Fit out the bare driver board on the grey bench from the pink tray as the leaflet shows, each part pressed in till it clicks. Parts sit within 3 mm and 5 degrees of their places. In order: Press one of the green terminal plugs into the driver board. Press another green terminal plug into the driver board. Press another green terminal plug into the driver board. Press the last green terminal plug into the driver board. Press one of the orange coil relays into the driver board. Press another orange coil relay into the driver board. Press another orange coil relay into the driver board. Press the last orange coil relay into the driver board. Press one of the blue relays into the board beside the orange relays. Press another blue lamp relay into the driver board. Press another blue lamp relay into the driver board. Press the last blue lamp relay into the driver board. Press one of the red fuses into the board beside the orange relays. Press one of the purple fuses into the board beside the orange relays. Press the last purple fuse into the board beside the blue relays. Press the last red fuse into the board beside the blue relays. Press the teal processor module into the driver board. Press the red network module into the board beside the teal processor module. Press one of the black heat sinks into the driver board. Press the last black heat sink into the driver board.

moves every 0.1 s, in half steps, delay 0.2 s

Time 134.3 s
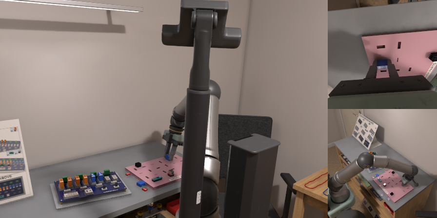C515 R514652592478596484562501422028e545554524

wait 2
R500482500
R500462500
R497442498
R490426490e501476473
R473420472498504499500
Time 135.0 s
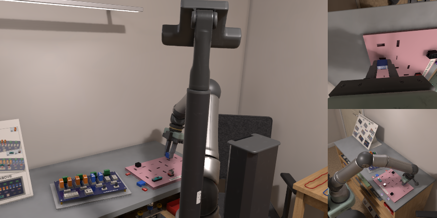C515 R514646592478596484562501422028e544551521

R455424453498506499500
R432444434500506500500
R419466421499506502500
R414486418499508502500
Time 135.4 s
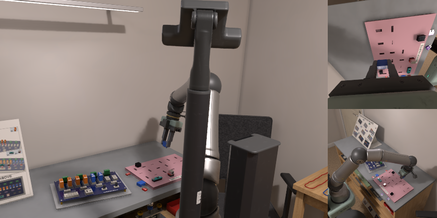C515 R506630585478596484560500420028e540542509

R414496415500508500500
R414500415500508500500
R414500418500508500500
R416500416499508502500e481482458
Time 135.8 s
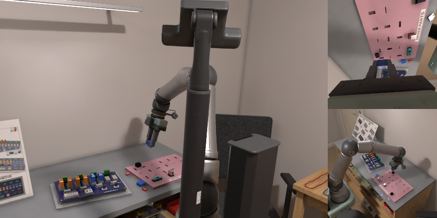C515 R487627566477596486555501416028e533535496

R414498415499508502500e483484462
R414500415500508500500e481488463
R416504416500508500500
R427516427499506502500
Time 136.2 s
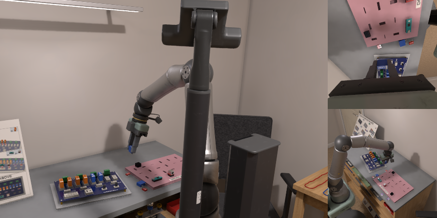C515 R468627547476596487549500413028e529531487

R439536441499504502500
R459560461500504500500
R480572480
R492558494
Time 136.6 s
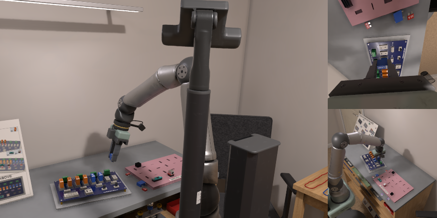C515 R452633532476596488545500411028e524532487

R498532499
R500514500
R502506501
hold
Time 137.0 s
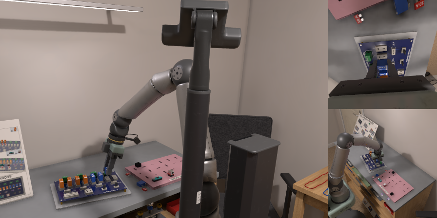C515 R451643530475596488545500411028e522534492

R502502501
hold
hold
hold
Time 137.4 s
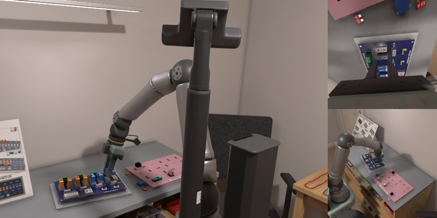C515 R451644531476596488545500411028e522534492

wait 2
R501504498
R501508498
R500508500
R499508502
R500512500
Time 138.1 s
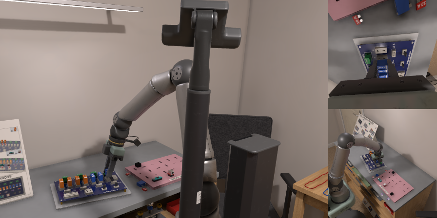C515 R451645530476596488545500411028e522534493

R498518499
R498522499
R497526498
hold
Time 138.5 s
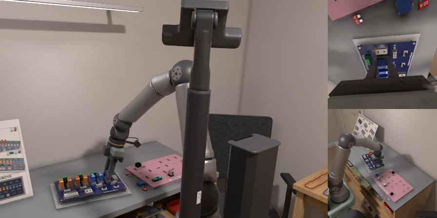C515 R451647531475596488545501411028e521535494

hold
R498512499
R500504497
R501500498
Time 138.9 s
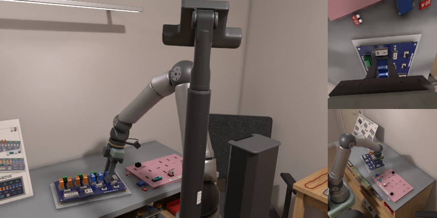C515 R451648531475596488545501411028e521535494

R501498498
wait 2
R501496498498500499513
hold
R500498500500500500500
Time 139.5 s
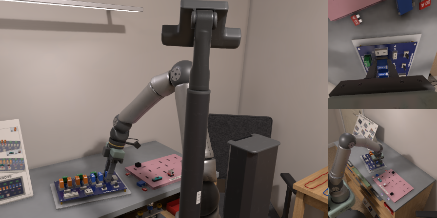C515 R451648531476596488545500411031e521535494

hold
R500492500
R500476500
R503466500
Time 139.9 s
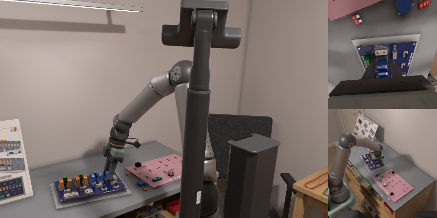C515 R451647531476596488545500411041e521535493

R506466499500498500500
R523474500498492503500
R550488500495486506500
R580498503496478509496
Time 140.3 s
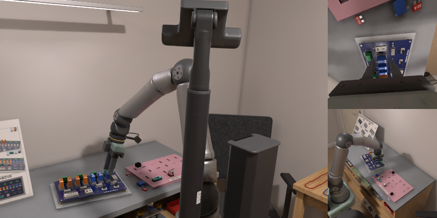C515 R452640530476596487546500411041e524532488

R603500503492472511500
R607504501490470513500e542496497
R597514501492472511500
R573526500494480505500
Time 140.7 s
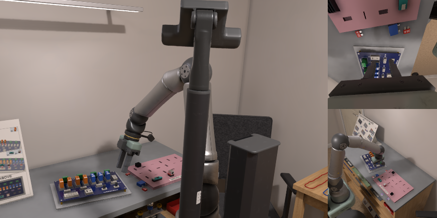C515 R471639531471593478561500421037e533531485

R540540500496488502500
R517542500497494500500
R506528502
R500512500
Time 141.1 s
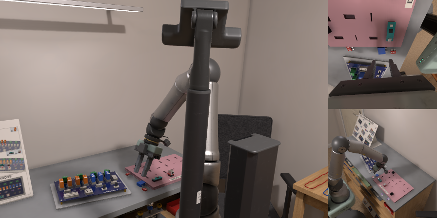C515 R485646531470591470571500430037e536532491

R500506500
R500504500
R500502500
hold
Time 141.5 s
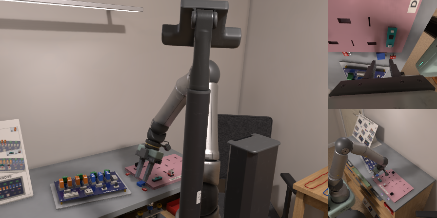C515 R485649531470591470571500430037e537533493

R500502500
hold
hold
hold
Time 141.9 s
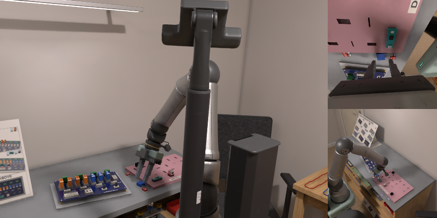C515 R485649531471591470571500430037e537533493

hold
R500508500
R502516501
R502520501
R500520500500498500500
R500516500
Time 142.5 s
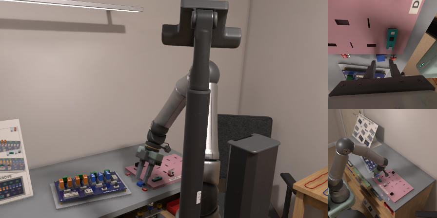C515 R485652531470591470571500430037e537534495

R500510500
R500504500
hold
R499500502500500500463
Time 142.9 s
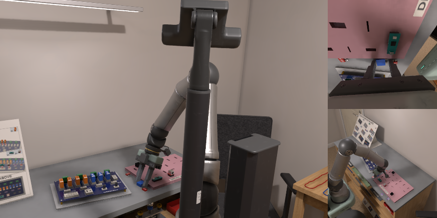C515 R485655531471591470572500430037e537535497

hold
hold
hold
hold
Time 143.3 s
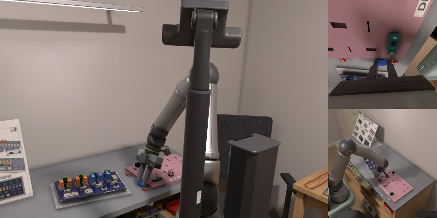C515 R485654531471591469572500430024e537535498

hold
R501504498500500500512
hold
hold
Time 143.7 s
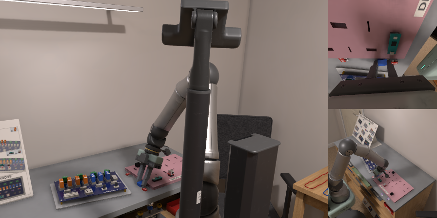C515 R485654531471591469572500430025e537535498

hold
R500484500
R500458500
R498438499
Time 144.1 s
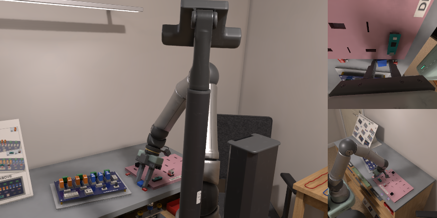C515 R485654531471591469572500430036e537535497

R498434499
R500450500
R500478500
hold
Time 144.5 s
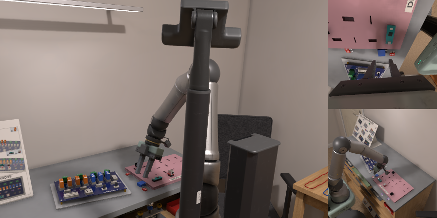C515 R485641531471591470572500430036e536531486

hold
hold
R502500501504502498500
R503502502509502492504
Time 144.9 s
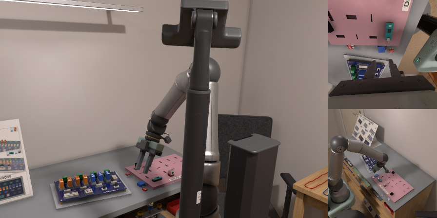C515 R485640531471591469572500430036e536531486

R504508501516502485500
R506516502522504481500
R506528502518504483500
R503538502510502490500
